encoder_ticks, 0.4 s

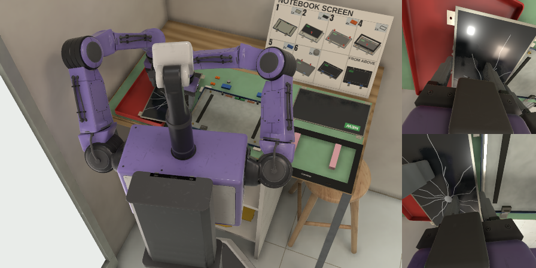R joints 130 2 61 94 -27 -72 100, 423 88 58, 2 11 -99, -14 -98 -11, 46. L joints 150 14 19 101 -4 -62 31, 510 179 60, 1 -9 -100, -14 -99 9, 73. Torso joints 637. Base. Camera -631 -212 1228, 61 14 -78, 16 -99 -6
3525,2066,2747,3112,1738,1234,3183,46,3753,2211,2260,3197,2004,1338,2401,73,637,0,0,2048

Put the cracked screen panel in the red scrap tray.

3483,1911,2750,2901,1783,1197,3234,44,3708,2282,2234,3113,1985,1272,2294,70,637,0,0,2048
